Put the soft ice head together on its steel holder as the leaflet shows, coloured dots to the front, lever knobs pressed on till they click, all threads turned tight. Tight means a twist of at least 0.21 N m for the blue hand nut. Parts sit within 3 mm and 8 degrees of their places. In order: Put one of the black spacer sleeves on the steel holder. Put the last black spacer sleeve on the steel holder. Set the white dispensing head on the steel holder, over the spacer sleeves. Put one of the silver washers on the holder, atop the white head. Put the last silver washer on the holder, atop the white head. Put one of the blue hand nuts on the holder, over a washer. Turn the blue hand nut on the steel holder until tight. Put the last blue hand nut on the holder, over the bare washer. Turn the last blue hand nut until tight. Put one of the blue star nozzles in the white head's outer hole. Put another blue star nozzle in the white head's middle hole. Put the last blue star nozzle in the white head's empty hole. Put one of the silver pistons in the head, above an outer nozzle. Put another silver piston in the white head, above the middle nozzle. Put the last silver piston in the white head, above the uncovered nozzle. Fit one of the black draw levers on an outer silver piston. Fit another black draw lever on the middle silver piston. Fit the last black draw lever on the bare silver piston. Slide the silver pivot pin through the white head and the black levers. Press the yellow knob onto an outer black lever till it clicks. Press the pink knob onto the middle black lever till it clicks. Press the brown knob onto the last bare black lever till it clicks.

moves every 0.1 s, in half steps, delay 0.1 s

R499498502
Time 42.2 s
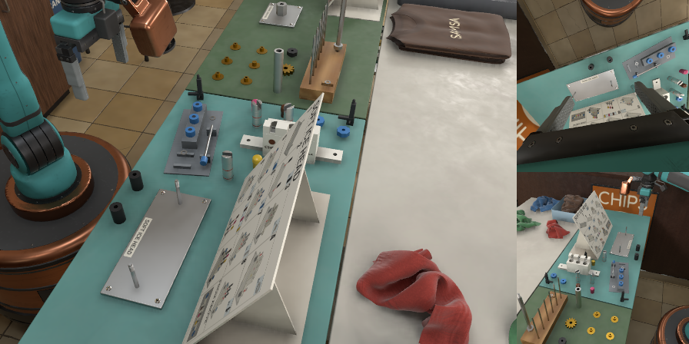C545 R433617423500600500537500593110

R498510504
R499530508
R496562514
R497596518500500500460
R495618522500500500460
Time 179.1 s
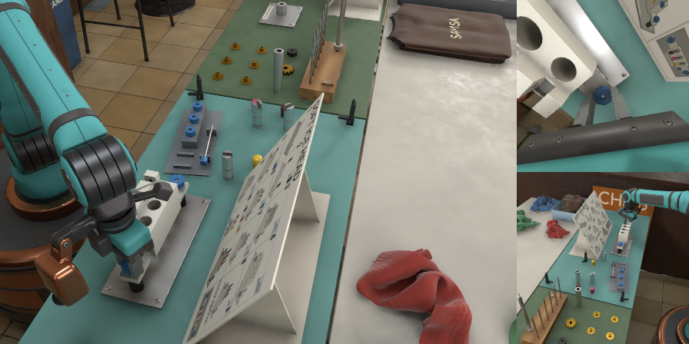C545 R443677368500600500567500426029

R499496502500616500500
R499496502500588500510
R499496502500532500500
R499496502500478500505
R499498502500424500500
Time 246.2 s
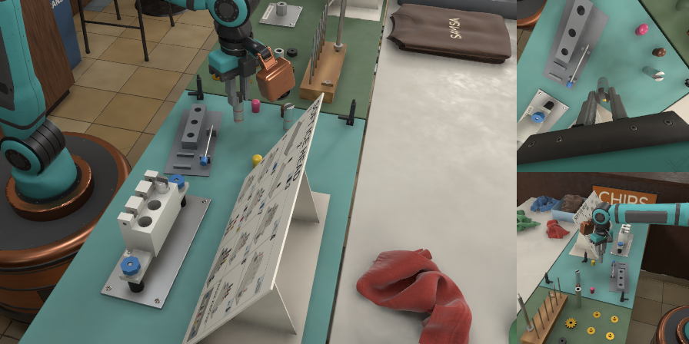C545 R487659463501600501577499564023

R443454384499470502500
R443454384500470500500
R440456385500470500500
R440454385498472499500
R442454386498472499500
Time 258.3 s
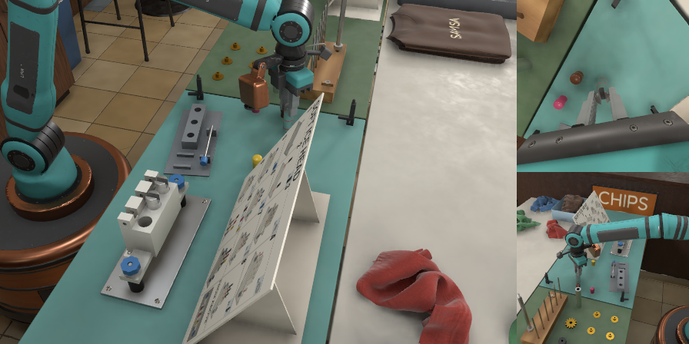C545 R518680482500600500555500417023

R488426486500492500500
R479414472500480500500
R461420444500462500500
R444436417500446500500
R430450399500436500500
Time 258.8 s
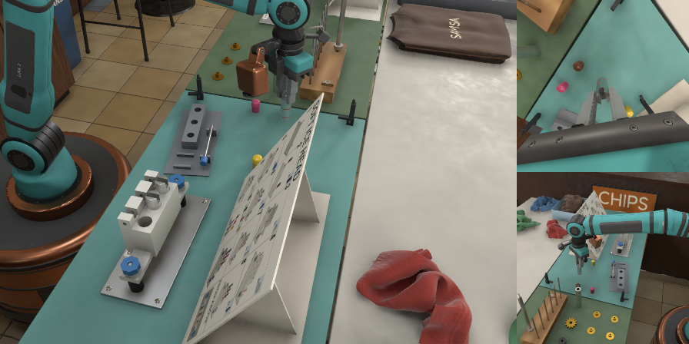C545 R515667478500600500564500423023

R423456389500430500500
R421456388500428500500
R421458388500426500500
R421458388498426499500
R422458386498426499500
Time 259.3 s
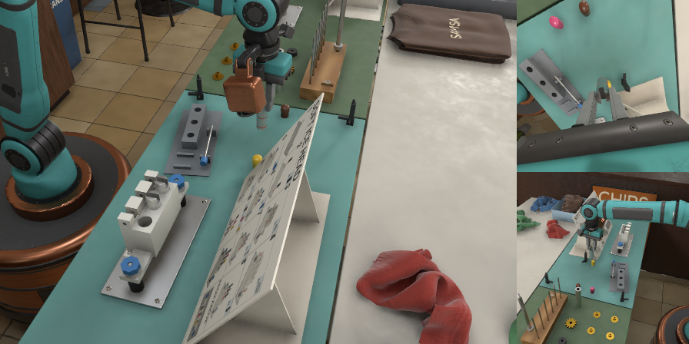C545 R500657456500600501593500464023

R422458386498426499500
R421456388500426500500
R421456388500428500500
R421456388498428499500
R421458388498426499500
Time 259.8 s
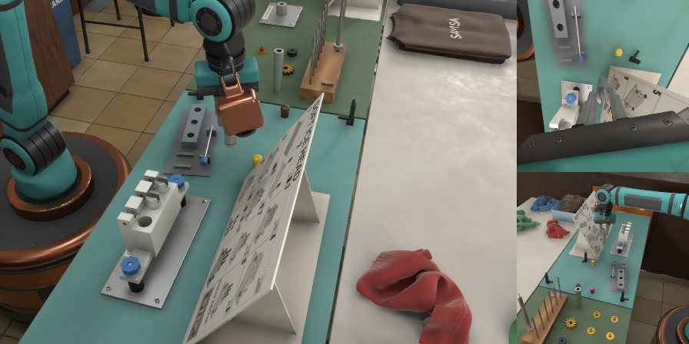C545 R483649432500600501598499517023

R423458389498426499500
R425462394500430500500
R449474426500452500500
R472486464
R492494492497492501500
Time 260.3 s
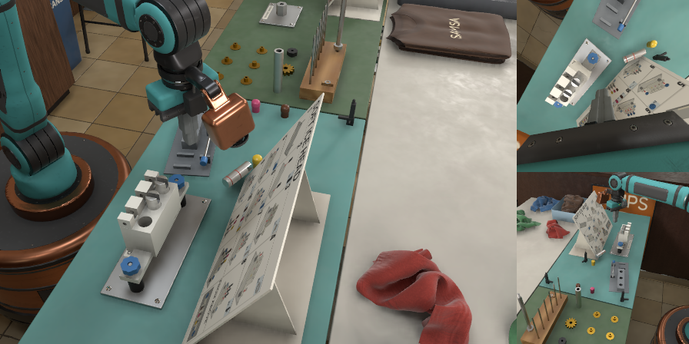C545 R468641409501600502578498563000

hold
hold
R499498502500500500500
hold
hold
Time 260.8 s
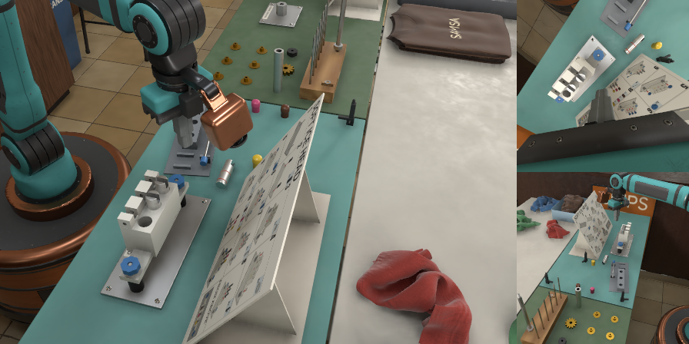C545 R467641408500600501575499566000

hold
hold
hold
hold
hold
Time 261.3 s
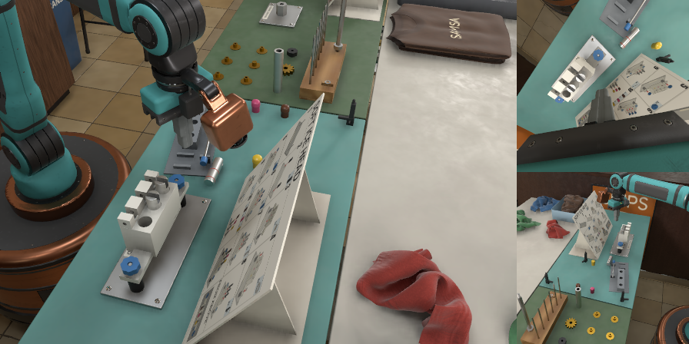C545 R467641408500600501575499566000

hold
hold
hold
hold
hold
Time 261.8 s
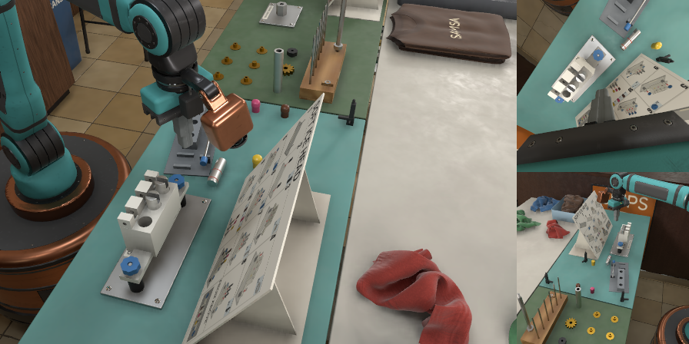C545 R467641408500600501575499566000

R501504509500488500500
R502514516498474499500
R504528526498450499500
R505540535497432501534
R507548540496420500500
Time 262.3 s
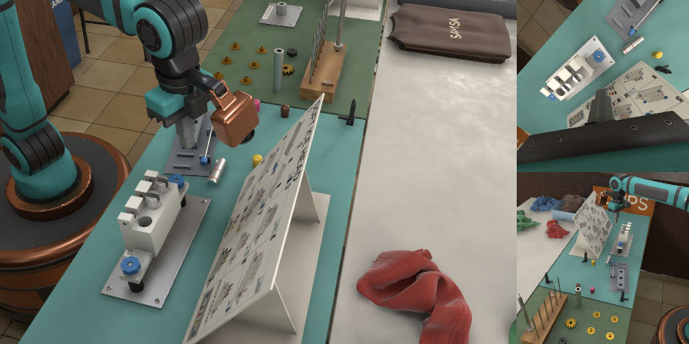C545 R468644411500600501562499578000

R510550543495414502500
R510550543495414502500
R509552541493414506500
R509554541491414505500
R509552541491412507500
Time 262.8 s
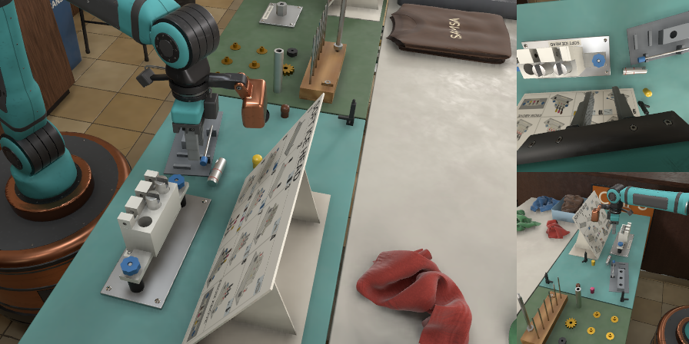C545 R470655419498600496504504600034

R509552541490412509500
R509552541488414512500
R510552539487414514500
R508550538487414516500
R508550538488414519500
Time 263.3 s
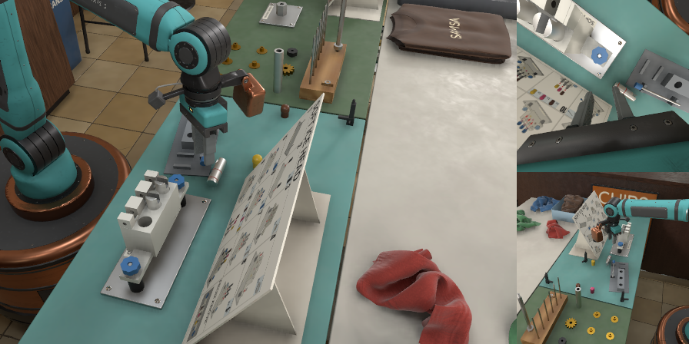C545 R472667427496599486443509581034

R508550538487418521500
R507546534486426522500
R505540530489436521500
R503528523491452516500
R502518516495468511500
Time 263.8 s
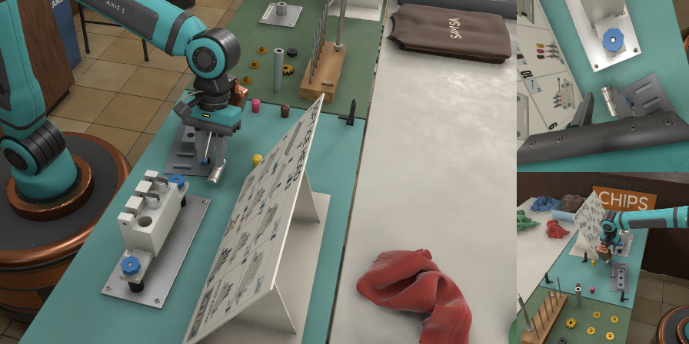C545 R474677434492596473407503537034

R501508509498482506500
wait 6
R499498502
hold
hold
hold
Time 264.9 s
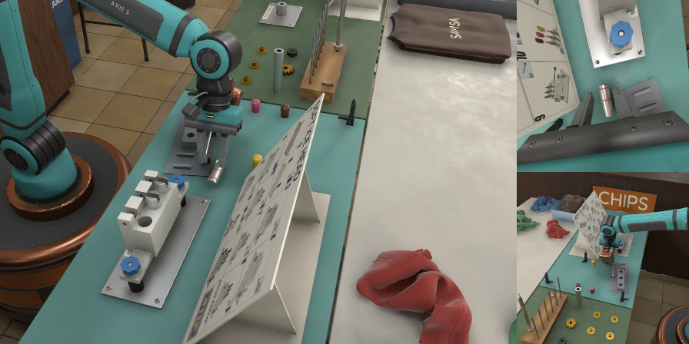C545 R474679436492595471404500527034

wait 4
R500514500498500499500
R500534500
R500552500497500501500
R500558500
R497548501
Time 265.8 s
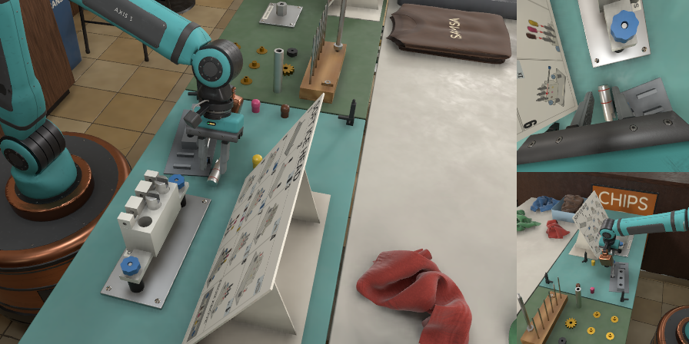C545 R475685435492595470404500527034

R497534501
hold
hold
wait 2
R500500500
R500504500
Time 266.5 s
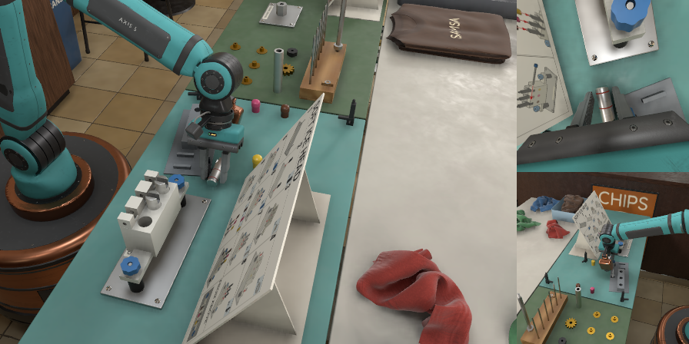C545 R475691436491595470404500527034

R500506500
R497506501
R497504501
hold
hold
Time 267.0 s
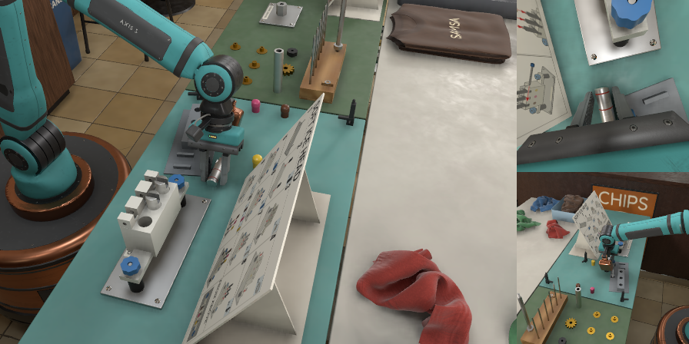C545 R475693435491595470404500527034

hold
R500498500500500500466
hold
hold
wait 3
R497476501
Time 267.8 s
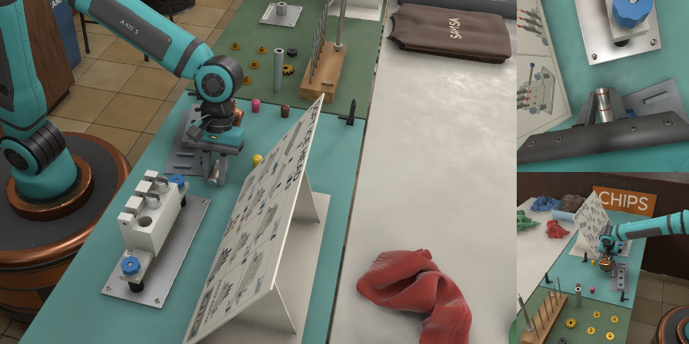C545 R475693435491595470404500527023

R496454500501502498500
R487434501505508493500
R473430502509520489500
R456446501516536477500
R439468500524550464500
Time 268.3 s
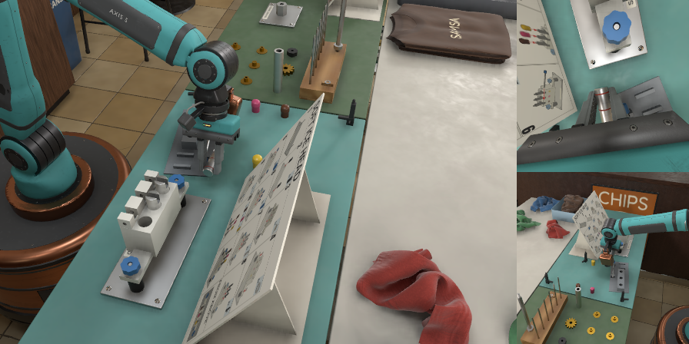C545 R472683436494596473406503533023

R429488498530558454500
R428494500536562446500
R435494499536558441500
R442494499537552440500
R451492499533544442500
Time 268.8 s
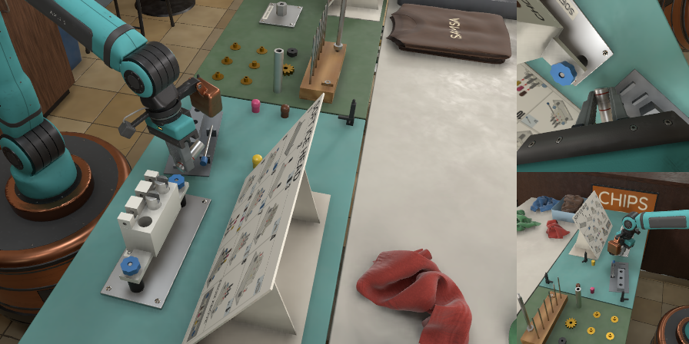C545 R459681435522597494433520571023

R457492499532540444500
R461492499532534446500
R464490498532530446500
R467490497532526446500
R470488498531524448500
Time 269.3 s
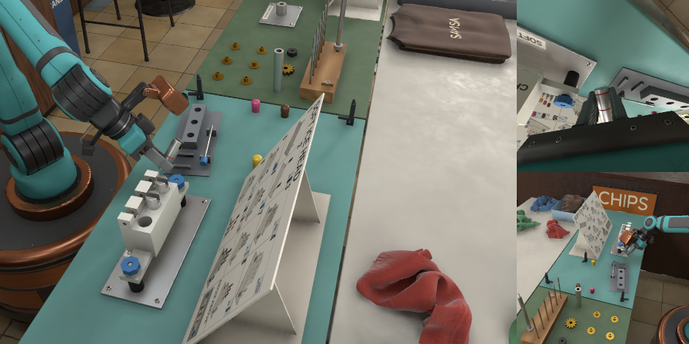C545 R450680435559581505463521591023

R472488499532522451500
R472486499532518451500
R472486499532516451500
R473488497529514452500
R477498497525512456500
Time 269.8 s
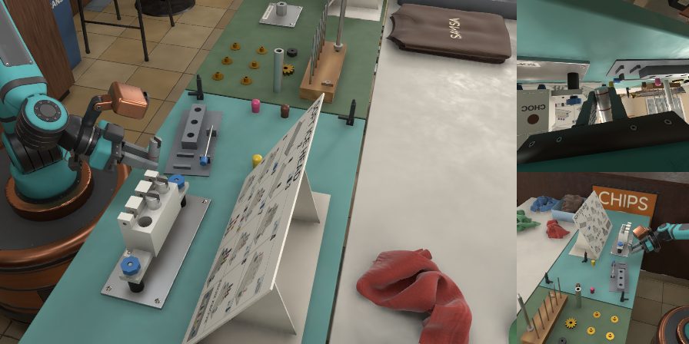C545 R444678435585552510483509598023

R481514498519508465500
R487542499514504478500
R493564501507502488500
R497564501
R499550502501500498500
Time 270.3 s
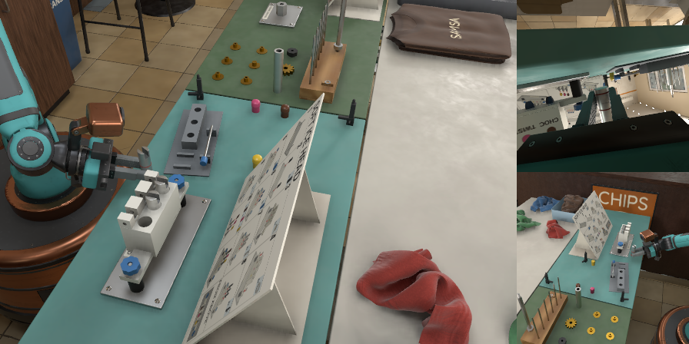C545 R441685434594532511489500599023

R497528501
hold
hold
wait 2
R499498502
R499500502501500498500
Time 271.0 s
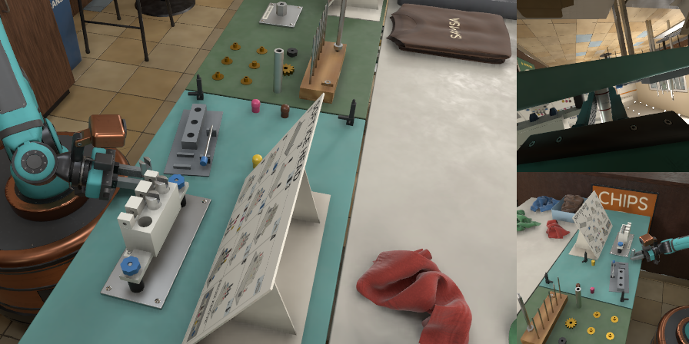C545 R441690434594532511489500599023

R499502502
R499502502
R499502502
R499502502
R499504502
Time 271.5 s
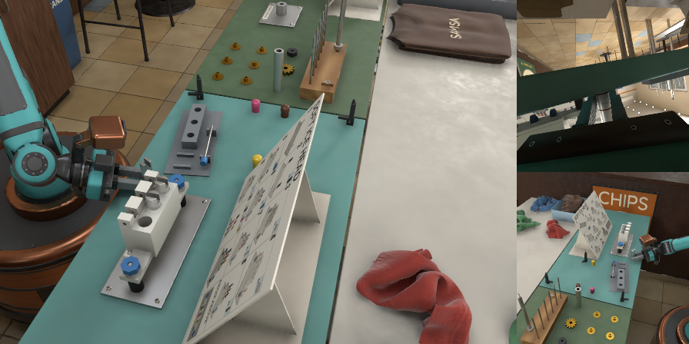C545 R441691434594531511489500599023

R499504502
R499498502
hold
hold
hold
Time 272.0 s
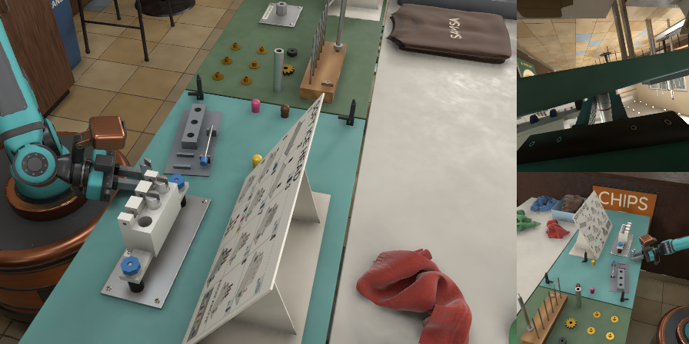C545 R441691434594531511489500599023

hold
hold
R499498502500500500511
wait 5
R483484499
R468468497
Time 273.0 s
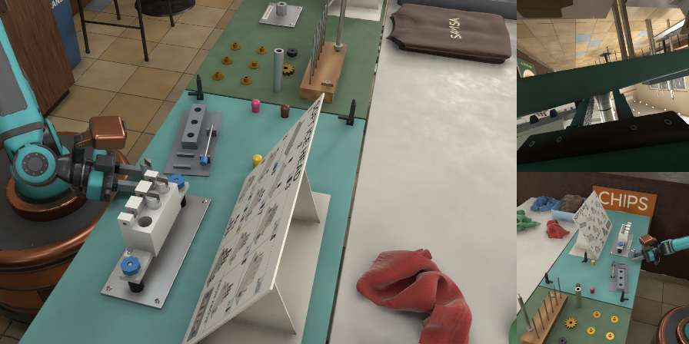C545 R441691434594531511489499599034

R462432497
R468404497
R483390499500500504500
R493396501502502510500
R501424503508506521500
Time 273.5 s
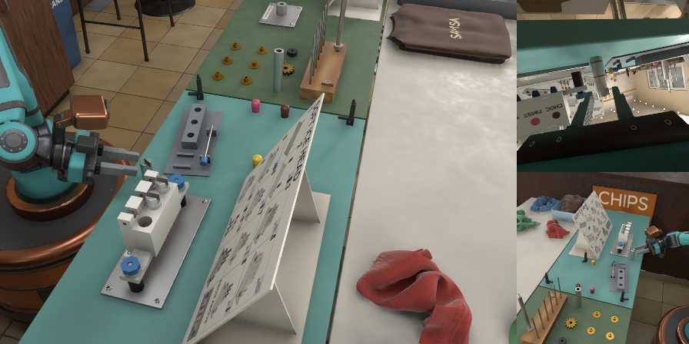C545 R435675433594532511489499599034

R506454502515508532506
R507478503518512545500
R510490502520514550500
R507496503519518554500
R506498501518522555500
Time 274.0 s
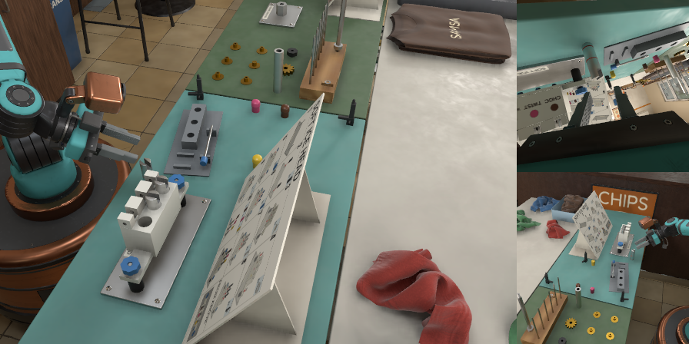C545 R437668434583556510498485599040

R504498500516524555500
R504498500515526556500
R504502502513528556500
R504502502511528555500
R504504502510530554500
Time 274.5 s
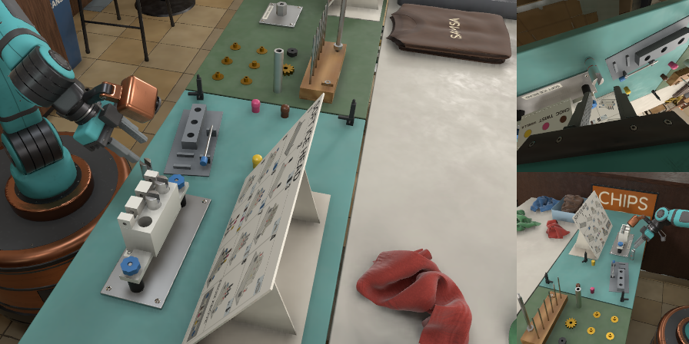C545 R438668434555583506523477594040

R504504502507530555500
R504502502503532554500
R502502501501532553500
R502504501499530549500
R502506501499528543500
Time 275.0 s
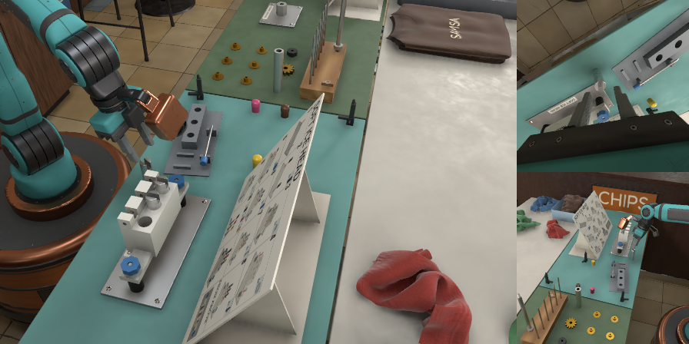C545 R439669434520598502551488585040

R501506503497520533500
R499508502499514523500
hold
hold
hold
